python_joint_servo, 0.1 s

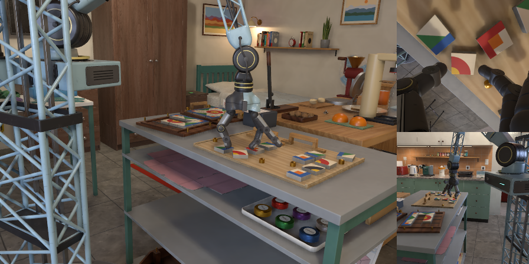R joints 59 43 -2 118 5 19 -4, 336 -493 57, 1 0 -100, 48 -88 0, 56, tips 0 -41 176, 30 122 160, 0 39 178, -30 122 159. Torso joints 658. Camera -655 -899 373, 84 48 -26, 50 -86 3
arm.servo_j([1.037, 0.748, -0.033, 2.058, 0.086, 0.333, -0.068])
arm.gripper.move(0.056)
arm.move_thumb(0.000, -0.041, 0.176)
arm.move_index(0.030, 0.122, 0.160)
arm.move_middle(0.000, 0.039, 0.178)
arm.move_ring(-0.030, 0.122, 0.159)
torso.move(0.658)

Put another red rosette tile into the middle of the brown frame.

arm.servo_j([1.035, 0.758, -0.034, 2.055, 0.085, 0.324, -0.067])
arm.gripper.move(0.057)
arm.move_index(0.030, 0.126, 0.156)
arm.move_ring(-0.030, 0.126, 0.156)
